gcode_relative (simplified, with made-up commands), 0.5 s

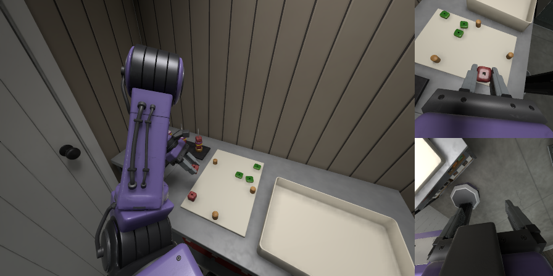R 374 -403 356, 0 0 -100, 0 -100 0, 94. L 318 473 137, 43 -54 -72, -78 -63 0, 31. Base. Head 55 36. Camera 101 72 619, 46 66 -59, 82 -58 0

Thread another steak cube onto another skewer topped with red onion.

T2 G91 G1 X40.0 Y121.6 Z53.4 A-0.2 B-0.4 C22.8 S27.9
